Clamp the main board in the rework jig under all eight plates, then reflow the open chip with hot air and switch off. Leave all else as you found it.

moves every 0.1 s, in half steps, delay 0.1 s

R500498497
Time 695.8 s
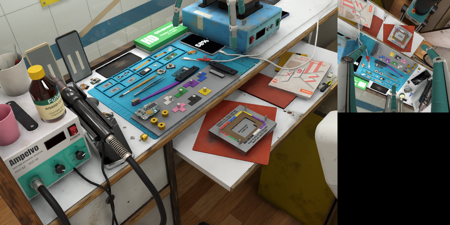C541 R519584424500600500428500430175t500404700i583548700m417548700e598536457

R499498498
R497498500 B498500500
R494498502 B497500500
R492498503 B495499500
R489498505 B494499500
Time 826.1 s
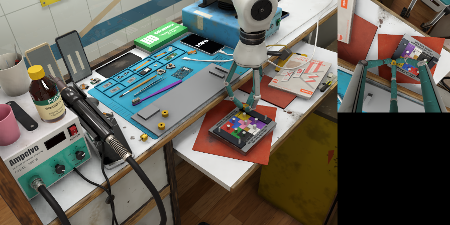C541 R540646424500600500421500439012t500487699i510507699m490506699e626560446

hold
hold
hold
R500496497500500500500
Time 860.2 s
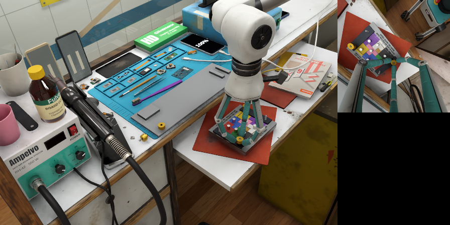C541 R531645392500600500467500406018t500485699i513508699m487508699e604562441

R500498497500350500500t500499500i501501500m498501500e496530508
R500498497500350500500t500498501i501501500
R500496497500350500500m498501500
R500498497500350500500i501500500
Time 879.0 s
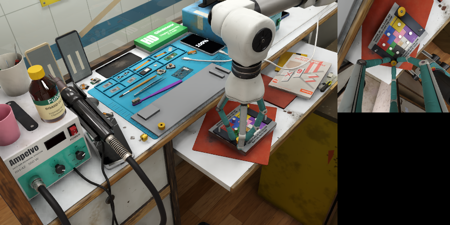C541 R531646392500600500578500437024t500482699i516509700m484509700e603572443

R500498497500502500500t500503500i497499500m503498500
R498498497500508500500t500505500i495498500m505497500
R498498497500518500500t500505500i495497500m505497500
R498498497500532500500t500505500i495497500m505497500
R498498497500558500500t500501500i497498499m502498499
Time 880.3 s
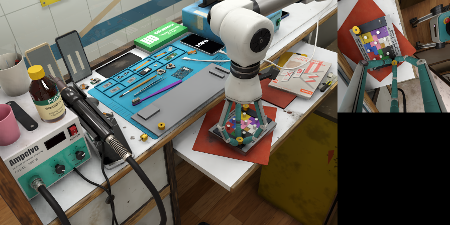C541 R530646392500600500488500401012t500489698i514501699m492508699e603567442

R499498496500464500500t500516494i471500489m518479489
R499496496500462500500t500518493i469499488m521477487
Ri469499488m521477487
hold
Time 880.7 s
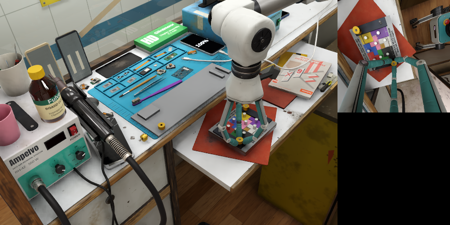C541 R531646392500600500497500400011t500489698i511503699m490507699e604568442

Ri470498488
R498498497
R498498497501498502500
hold
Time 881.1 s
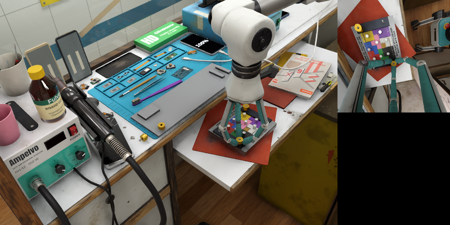C541 R531646392500600500501500400011t500489698i510505699m489506699e604568442

hold
Rt500509497i485497495m512490495
Rt500499500i500499500m501501500
Ri501500500m500501500
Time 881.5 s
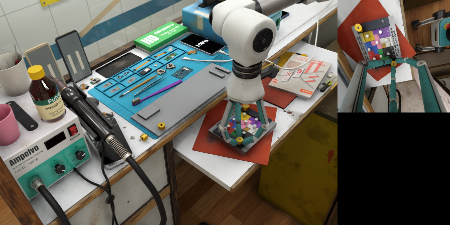C541 R531646392500600500501500400011t500489698i510506699m488505699e604568442

Rt500499500i501501500m499501500
Rt500499500i500502500m498501500
Rt500498500i501502500m497501500
Rt500498500
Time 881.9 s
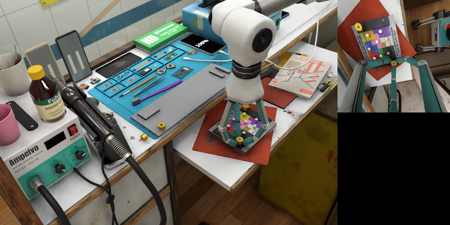C541 R531646392500600500502500400017t500485699i513506700m486507700e603568442

Ri501501499
R500496497500488500500t500501500e503498500
R502494499500468500500
R502492499500434500500t500499500i501501500m499501499
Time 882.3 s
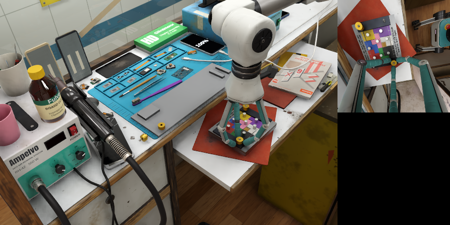C541 R531646392500600500505500400020t500485699i515507699m484508700e603568442

R502492499500398500500m500501500
R500492497502370499500m500501500
R500494497502356499500t500499501i501501501
R500496497502350499500t500499501e500524507
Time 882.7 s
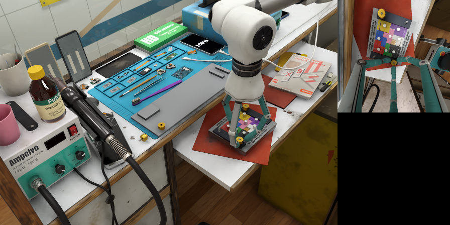C541 R531645392500600500559500419022t500483699i515508699m484509699e604569443

R500498497500350500500
R500498497500348500500t500499500
R500498497500348500500
R500498497500348500500e502522506
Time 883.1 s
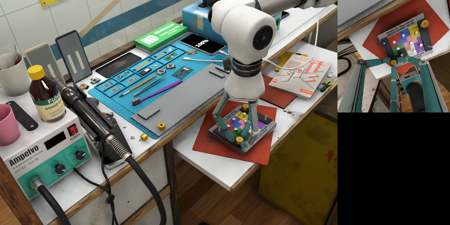C541 R531645392500600500600500492024t500482700i516509700m484509699e603573444

R500498497500348500500
R500498497500348500500
R500498497500348500500
R499498498500348500500e501520504
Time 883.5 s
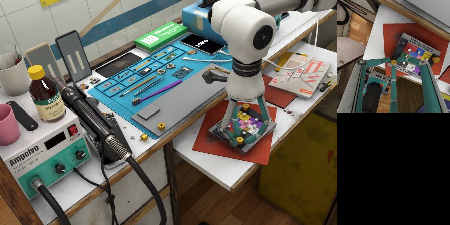C541 R531645392500600500570500571024t500482699i516509700m484509699e603576444

R499498498501348502500
R500498497503348500500
R500498497502348499500
R500498497500350500500e500518503
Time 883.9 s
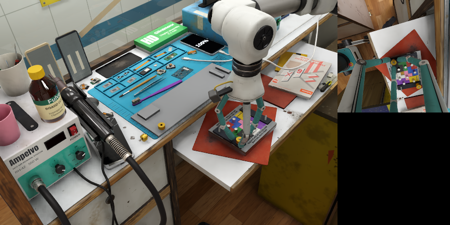C541 R531645392500600500490500600024t500482699i516509700m484509699e602579445

R500498497500350500500
R502498499500348500500
R500498497500348500500
R499500498502348499500e498516501
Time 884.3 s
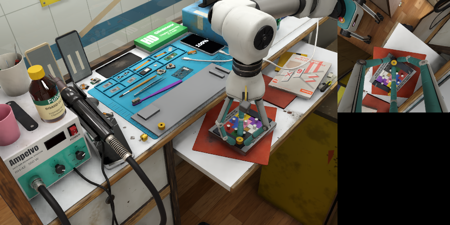C541 R531645392500600500418500557024t500482699i516509700m484509699e602582445

R499502498502348499500
R500502497502374499500
R500502497500420500500
hold
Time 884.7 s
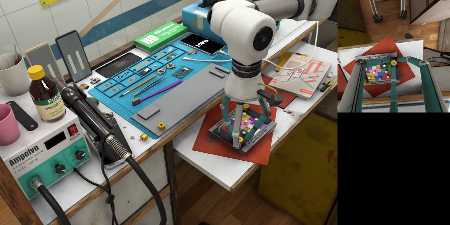C541 R531646392500600500402500481024t500482699i516509700m484509699e601584445

hold
hold
hold
R500498497500522500500t500503500i497499500m502499500
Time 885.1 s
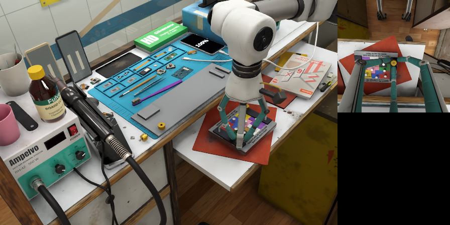C541 R531646392500600500404500471024t500482699i516509700m484509699e601585445

R499498498502548499500t500505500i495497500m504498500
R499496498502586499500t500505500m504498500e503490500
R499496498500616500500t500504499i494497498m506497498
R500496497500636500500t500508497i489494495m510494496
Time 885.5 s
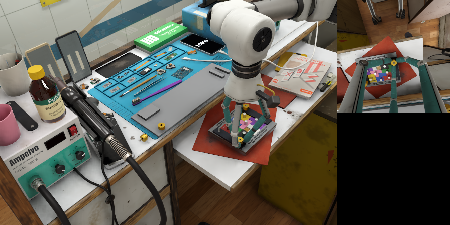C541 R531646392500600500400500502016t500486700i513506700m488507699e601585445

R500498497500644500500
R500498497500646500500i490496496m507494497e506490501
R500498497500648500500i489498497m505491498
R500498497501648502500i489501497m504489497
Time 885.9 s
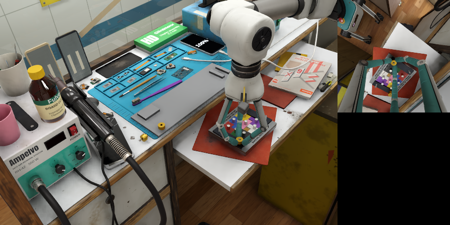C541 R531646392501600500433500574013t500487699i512503698m491509699e601583445

R500498497501648502500i489502497m506489496
R502498499500648500500t500507498i487504497m507487496e506486501
R502498499500648500500t500508497i485504496m508485495
R500498500500648500500t500510497i483505496m508482495
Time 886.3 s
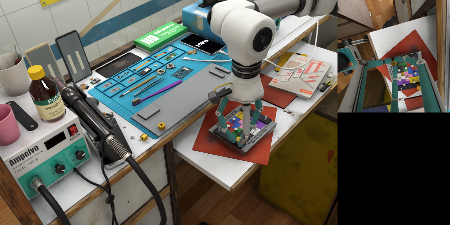C541 R531646392500600500511500599013t500488699i512501698m492510699e602580445

R502498496500648500500m506481495
R503496493500648500500i488497497e503484498
R499496496500650500500t500509497i498491498m504487496
R497498500502650499500t500509497i501488499m507495497
